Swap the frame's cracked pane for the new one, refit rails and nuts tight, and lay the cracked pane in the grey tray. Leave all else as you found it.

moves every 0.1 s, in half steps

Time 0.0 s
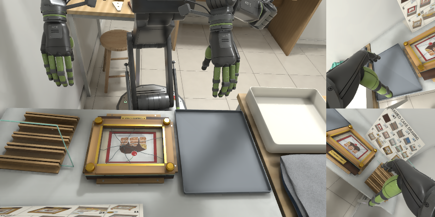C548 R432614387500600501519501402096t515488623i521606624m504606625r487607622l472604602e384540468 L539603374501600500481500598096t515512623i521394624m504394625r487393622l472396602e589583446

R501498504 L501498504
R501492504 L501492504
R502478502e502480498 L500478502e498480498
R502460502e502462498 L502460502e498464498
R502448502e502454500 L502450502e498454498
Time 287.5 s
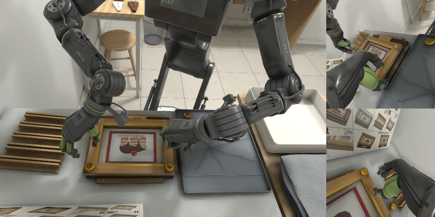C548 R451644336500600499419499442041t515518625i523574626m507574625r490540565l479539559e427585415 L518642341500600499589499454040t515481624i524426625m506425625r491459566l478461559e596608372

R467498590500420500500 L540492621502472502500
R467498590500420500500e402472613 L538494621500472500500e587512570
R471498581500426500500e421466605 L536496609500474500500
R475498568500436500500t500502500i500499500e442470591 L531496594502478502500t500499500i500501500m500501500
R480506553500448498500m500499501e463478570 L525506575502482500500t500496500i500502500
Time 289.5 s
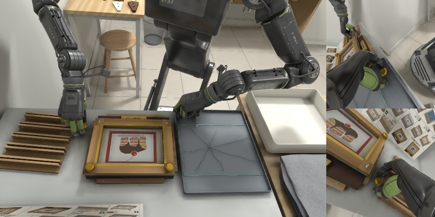C548 R440658366500600500504500400038t515520625i523573626m507573625r490540565l479539559e400581452 L531657383500600500599500488037t515480624i524427625m506427625r490460566l479461560e626611403

L502504502
L502502502502500500500
Rt500503499i500498499m500499500 Lt500499500
Rt500513499i500488499m500488500 Lt500488500i500511500m500511500
Ri500488500
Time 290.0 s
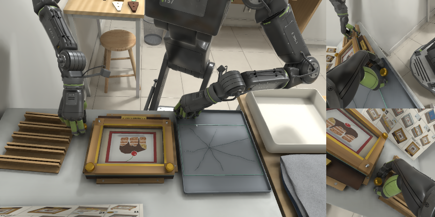C548 R440658366500600500504500400024t515527624i524566625m507567625r490540565l479539559e400581452 L532657383500600500599500488027t515475624i524433625m506433625r490460566l479461560e626611403

Rt500503499i500499500m500499499 Lt500497500i500502500m500502500
Rt501508498i499498499m499499499r500501499l500501498 Lt501492498i499503499m500502499r500500499l500500499
Rt502514496i499495498m499496498r500500497l501500497 Lt501486496i499506498m500505498r500500497l500500497
Rt502515496i499493498m500493498r500500497l501501497 L500500502t502482495i499509498m500508497l501500497
Rt501508498m500497499r500500497l501501497 Lt501486496r500500497
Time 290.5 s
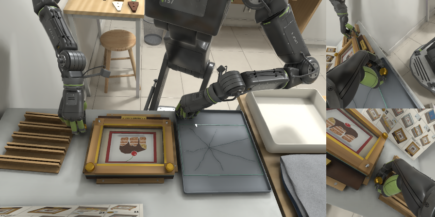C548 R440659366500600500504500400017t515532623i523565625m506563624r490540562l479539556e400581452 L531657383500600500599500488015t515467623i524436625m506439624r490460563l479461557e626611403

Rm500497499r500500497 Lt502487496i499509497r500500497l501499498
Rr500500497l500500498 Li499510497m500504499l501500498
Rt501509498r500501497l500500498 Lt503486496r500500497l500500498
Lt502492498i498507498m500502500l500500498
Rt501510497i499492498m500496499r500501498l500501498 Lr500499497l500500498
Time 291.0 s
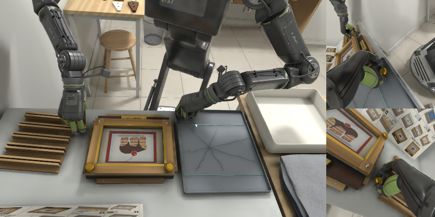C548 R439659366500600500504500400017t515532624i523565625m506563624r490541558l479540553e400581452 L531657383500600500599500488015t514468623i524436625m506439624r490460559l479460554e626611403

Rr500501498 Ll500499498
R500490502t501511497 L502490502r500499498l500499498
R502478502r500501499l500501499 L500478500
R510456500500482500500i499492498 L490460492500484500500
R520438500502452500500t501512496i499491498m500495498r499501499e488440490 L476444482500460500500r500499499l500499499
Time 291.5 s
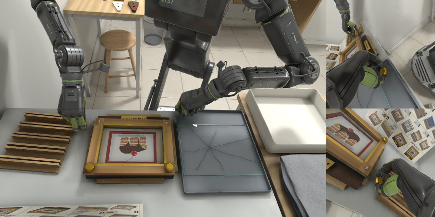C548 R441652367500600500515500401017t515532624i524564625m506563624r490542557l478542551e399578452 L530651382501600500600499497015t515468624i523436625m506439624r490459557l478459552e625611402

R527434501500434500500t501513496m500494498r499501499e490428482 L467442476500444500500
R524456499500434500500t502514496e497440476 L467460476498444500500t502490497i499508498
R522478500500438498500i498491497e505468473 L469480480500448500500t502488497i499509498m500503499r499499499
R522486500500438498500e506498480 L469490480500448500500t502487496
R524490499500432500500e512534479 L469492478500444500500t502486496i499510497m500504498
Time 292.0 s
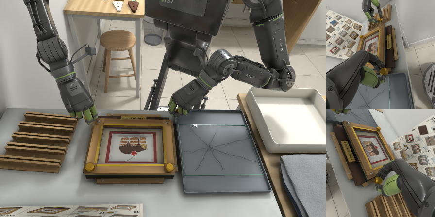C548 R447644366500600501569501427016t515532624i524564625m506562624r490543556l478542551e399567447 L521644375500600501588500547015t515467624i524435626m506439624r490457556l478458551e612623405

R527490501500426498500e517546474 L467492478500440500500
R527492503498430498500 L467492478498442500500
R525494501498440498500 L471494479498450498500
R521498502500456500500 L478500482500464498500
R516502501500470500500 L481504485500474500500
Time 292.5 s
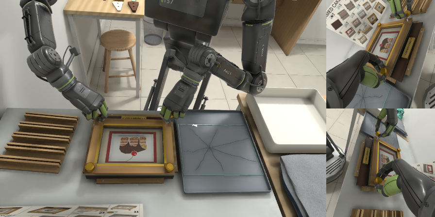C548 R453643366500600500596500473016t515532624i524564625m506562624r490543556l478542551e404575438 L513643369500600501558499581014t515467624i524436625m506440624r490457556l478458551e591633409

R513506502500480500500 L486506491498482500500
R511506502500486500500 L491506494498488500500
R506504501500492500500 L495504497
hold
L502498500500500500500
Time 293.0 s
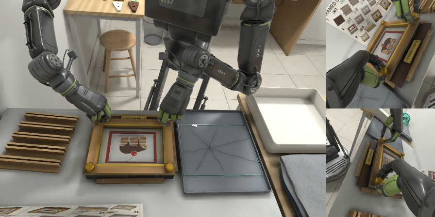C548 R454645366501600501598499482016t515532624i524564625m506562624r490543556l478542551e406577435 L511644368500600500552500586014t515467624i524436625m506440624r490457556l478458551e587634410

R502496502
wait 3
L502500502
hold
L502498502
Lt503486496i498511497m499503499
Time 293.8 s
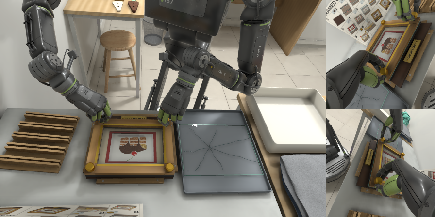C548 R454645366501600501598499482016t515532624i523564625m506562624r490543556l478542551e406577435 L511645368500600500552500586014t515467624i524436625m506440624r490457556l478458551e587634410

hold
Le505496493
Le520486466
Le531474441
L502498502t503487496i497513496m501501500e532468435
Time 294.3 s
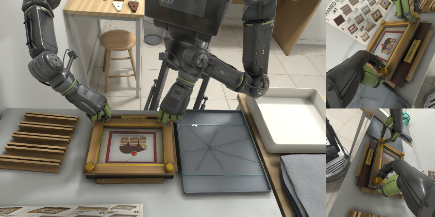C548 R454645366501600501598499482016t515532624i524564625m506562624r490543556l478542551e406577435 L511645368500600500552500586013t515467624i525435626m505441623r490457556l478458551e591631404

Le530464433
Le525464440
Rt503515496
hold
hold
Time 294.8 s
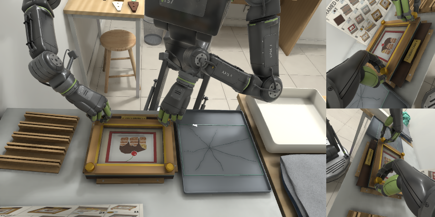C548 R454645366501600501598499482016t515532624i524564625m506562624r490543556l478542551e406576435 L511645368500600500551500586014t516467624i524435626m506441624r490457556l478458551e595624393

hold
hold
hold
Re503518504
Re506536509
R501500504500498502500e510544510
